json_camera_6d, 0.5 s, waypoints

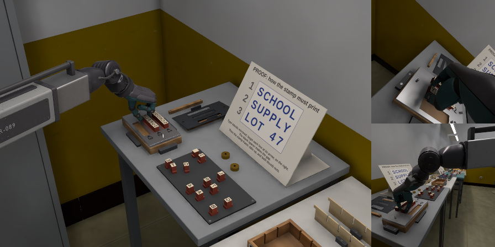R -133 -23 1671, 4 83 56, 86 -31 40, 0, tips 15 36 121, 16 65 122, 7 33 70, -9 29 64, -18 31 56. Base. Camera 963, -4 -83 -56
{"arm": {"position": [-0.133, -0.023, 1.671], "rotation": [-0.508, -0.467, 0.724, 0.861, -0.312, 0.403], "gripper": 0.000, "thumb": [0.015, 0.036, 0.121], "index": [0.016, 0.065, 0.122], "middle": [0.007, 0.033, 0.070], "ring": [-0.009, 0.029, 0.064], "little": [-0.018, 0.031, 0.056]}, "base": [0.000, 0.000, 0.000]}

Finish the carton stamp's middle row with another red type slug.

{"arm": {"position": [-0.135, -0.022, 1.670], "rotation": [-0.508, -0.467, 0.724, 0.860, -0.312, 0.403], "gripper": 0.004, "thumb": [0.015, 0.032, 0.121], "index": [0.016, 0.070, 0.122], "middle": [0.007, 0.033, 0.070], "ring": [-0.008, 0.029, 0.064], "little": [-0.016, 0.031, 0.057]}, "base": [0.000, 0.000, 0.000]}
